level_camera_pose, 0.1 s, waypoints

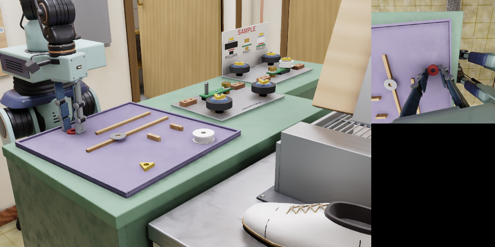R -302 387 1027, 0 100 0, -87 0 50, 34. Base. Camera 417, -1 36 93, 100 4 0
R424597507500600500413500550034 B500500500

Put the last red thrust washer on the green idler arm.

R424595507501600500413500550028
